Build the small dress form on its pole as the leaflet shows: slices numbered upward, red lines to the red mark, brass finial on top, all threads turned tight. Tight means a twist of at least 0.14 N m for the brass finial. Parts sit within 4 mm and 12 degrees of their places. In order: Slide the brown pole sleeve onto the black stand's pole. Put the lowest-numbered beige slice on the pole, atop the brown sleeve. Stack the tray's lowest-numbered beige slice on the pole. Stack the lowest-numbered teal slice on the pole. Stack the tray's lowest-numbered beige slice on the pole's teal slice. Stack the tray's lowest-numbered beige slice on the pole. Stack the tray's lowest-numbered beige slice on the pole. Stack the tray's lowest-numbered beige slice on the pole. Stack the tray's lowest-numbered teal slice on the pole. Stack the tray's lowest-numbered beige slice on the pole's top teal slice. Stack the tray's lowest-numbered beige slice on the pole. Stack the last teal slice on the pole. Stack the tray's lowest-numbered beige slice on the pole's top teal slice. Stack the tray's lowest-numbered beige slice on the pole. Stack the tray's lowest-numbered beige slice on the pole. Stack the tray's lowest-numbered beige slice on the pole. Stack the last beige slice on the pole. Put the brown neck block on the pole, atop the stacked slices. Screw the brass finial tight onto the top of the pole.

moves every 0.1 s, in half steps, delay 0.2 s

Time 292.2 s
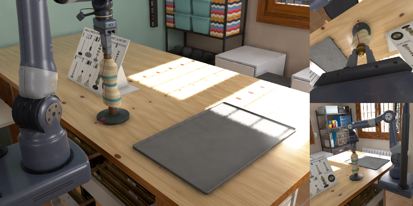C525 R448590560500600499478501597026e414515484

R500500498500616500500
R500500496500614500500
R500500496500616500500
R500500498500616500500
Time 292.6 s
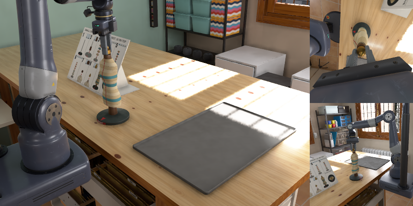C525 R448590560500600499551501586026e415515484

R500500498500616500500
R500500498500616500500
R500500496500616500500
R500500496500614500500
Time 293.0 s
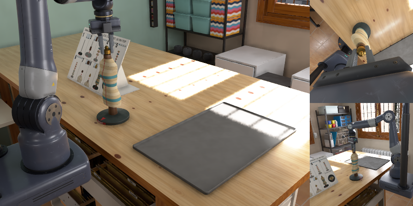C525 R448590560499600499599501514026e415515484

R500500496500616500500
R500500496500618500500
R500500496500616500500
R500500496500614500500
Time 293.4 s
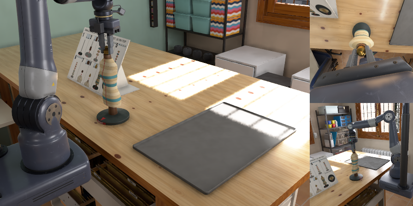C525 R448590560500600499566500425026e414515484

R500500496500616500500
R500500496500616500500
R500500496500616500500
R500500496500616500500
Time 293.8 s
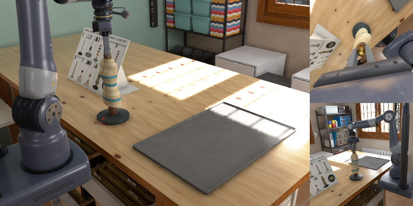C525 R448590560500600499495499400026e414515484

R500500496500616500500
R500500496500614500500
R500500496500616500500
R500500496500616500500
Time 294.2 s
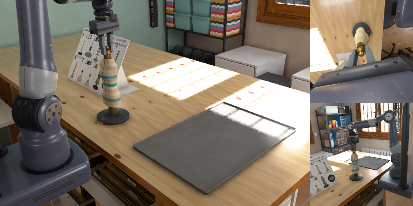C525 R448590560500600499414500449026e414515484

R500500496500612500500
R500500496500576500500
R500500496500532500500
hold
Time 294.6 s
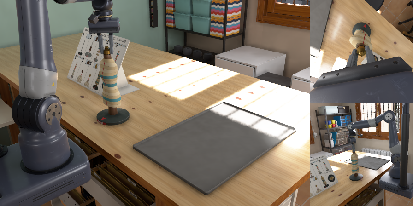C525 R448590560500600499401500511026e414515484

hold
R500500496500498500510
hold
hold
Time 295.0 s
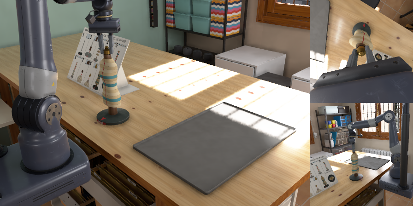C525 R448591560500600499401500514033e414515484

hold
R502500500500496500500
R502500498500460500500
R500498498500414500500
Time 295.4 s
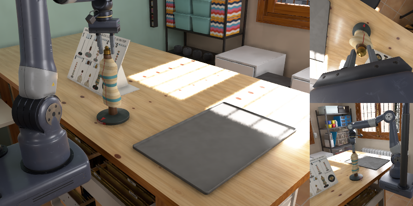C525 R448591560500600499400500509036e414515484

R500498498500390500500
R500498498500386500500
R500500498500384500500
R500500498500384500500
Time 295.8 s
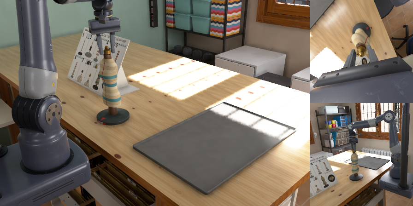C525 R448591560500600499425500433036e414515484

R500500498500384500500
R500498498500384500500
R500498498500384500500
R502498498500386500500
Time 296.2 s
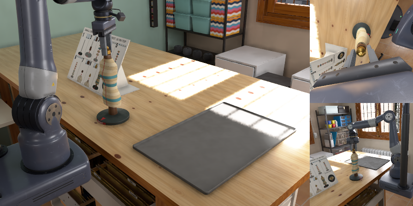C525 R448591560500600499504499400036e414515484

R502500498498384500500
R500500498498384500500
R500500498500384500500
R500498498500384500500
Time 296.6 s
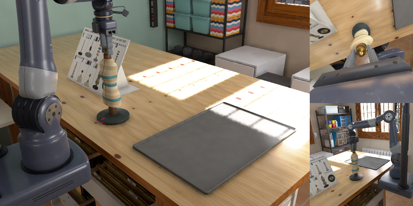C525 R448591560500600499573499431036e414515484

R500498498500384500500
R500500498500386500500
R500500498500386500500
R500498498500384500500
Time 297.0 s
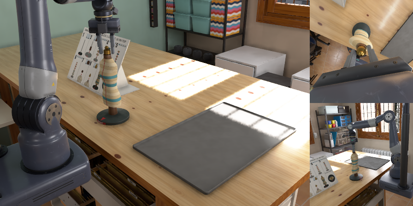C525 R448591560500600499597500523036e414515484

R500498498500384500500
R500500498500384500500
R502500498500384500500
R502500498500386500500
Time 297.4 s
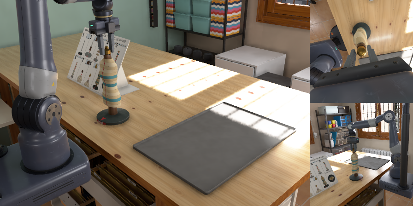C525 R448591560500600499553501585036e414515484

R500498498500384500500
R500498498500384500500
R500500498500384500500
R500500498500388500500
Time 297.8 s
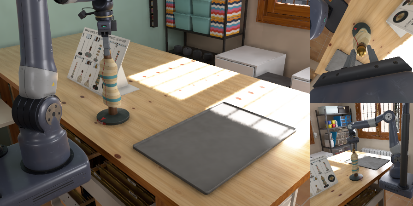C525 R448590560500600499469501595036e415515484

R500498498502424500500
R500498498502468500500
hold
hold
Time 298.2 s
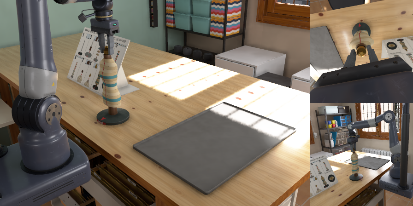C525 R448591560500600499422500563036e415515484

R500500498500502500478
hold
hold
hold
R502498498500502500500
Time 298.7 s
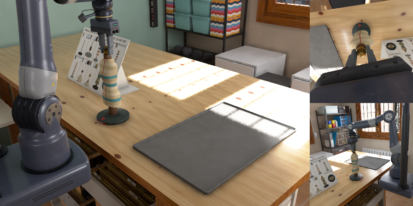C525 R448591560500600499423500564027e414515484

R502498498500540500500
R502498498500586500500
R502500498500610500500
R502500498500614500500
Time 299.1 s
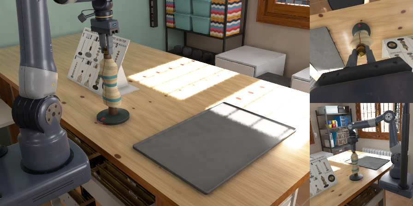C525 R448591560500600499447500585026e415515484

R502500498500616500500
R502500496500618500500
R502500496500616500500
R502500496500614500500
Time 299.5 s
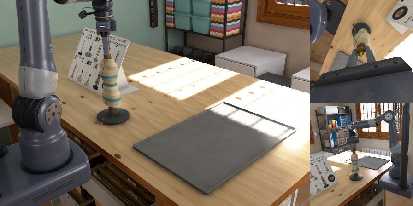C525 R448591560500600499532501595026e414515484

R502500496500618500500
R500500496500618500500
R500500496500616500500
R500500496500616500500
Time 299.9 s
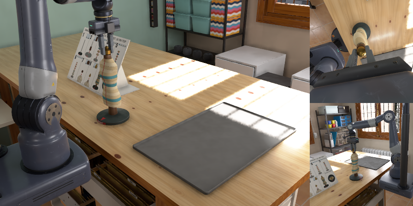C525 R448591560500600499593500536026e414515484

R500500496500618500500
R500500496500616500500
R500500496500616500500
R500500496500618500500
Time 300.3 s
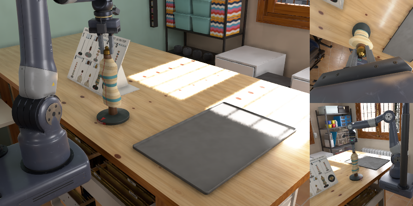C525 R448591560500600499587500451026e414515484

R500500496500616500500
R500500496500616500500
R500500496500616500500
R500500496500616500500
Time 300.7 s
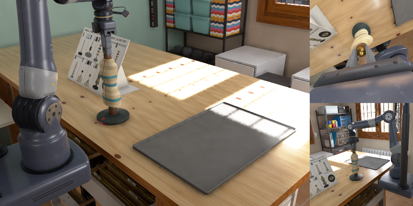C525 R448591560500600499518499402026e415515484

R500500496500618500500
R500500498500618500500
R500500498500616500500
R500500498500616500500
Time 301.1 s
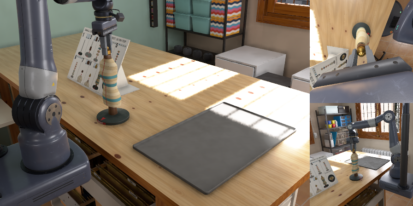C525 R448591560500600499444499417026e415515484

R500500498500616500500
R500500498500614500500
R500500498500578500500
R500500498500530500500
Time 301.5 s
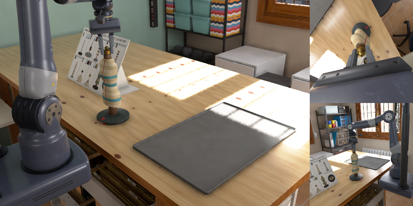C525 R448591560500600499400499491026e415515484

hold
hold
R500500498500500500510
hold
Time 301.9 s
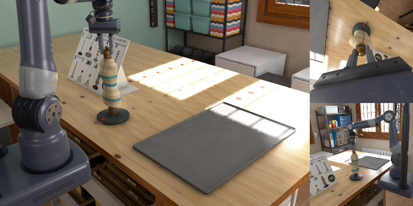C525 R448591560500600499401500515026e415515484

hold
hold
R502498498500482500500
R502498498500436500500
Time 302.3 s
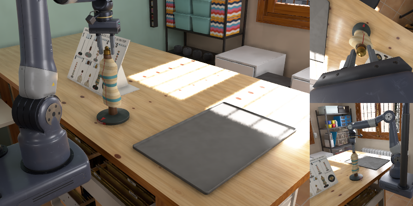C525 R448591560500600499401500515036e415515484

R500500498500400500500
R500500498500386500500
R500498498500384500500
R500498498500384500500
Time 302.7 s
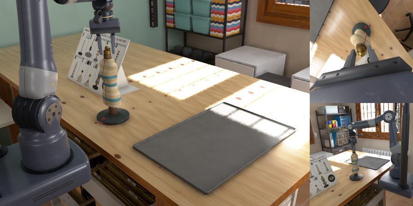C525 R448591560500600499412499452036e415515484

R500498498500384500500
R500500496500384500500
R500500498500384500500
R502500498500384500500
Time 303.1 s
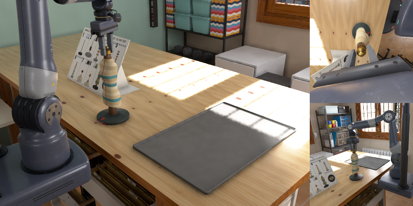C525 R448591560500600499482499402036e414515484

R502498498500384500500
R500498498500386502500
R500498498500386500500
R500500498500384500500
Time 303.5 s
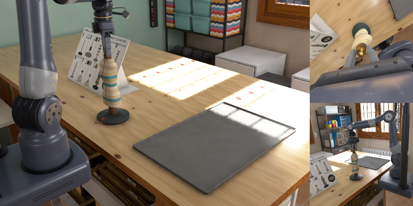C525 R448591560500600499564499423036e414515484

R500500498500382500500
R500500498500386500500
R500498498500386500500
R500498498500384500500
